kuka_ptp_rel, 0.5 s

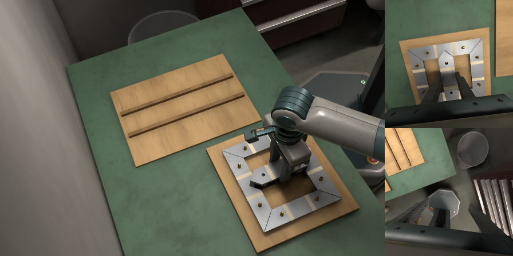R joints 108 20 -73 128 -62 97 -67, 361 -35 293, 0 0 -100, 0 -100 0, 128. L joints 115 102 -116 121 -95 91 49, 353 582 67, 0 0 -100, 48 -88 0, 43. Torso joints 645. Base. Camera 448 1058 998, 12 -52 -84, -99 -12 -7

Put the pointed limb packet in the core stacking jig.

L: PTP_REL {A1 -1.69, A2 -0.18, A3 -1.84, A4 -0.55, A5 -1.37, A6 -3.18, A7 -0.68}
L: GRIP(32.4)
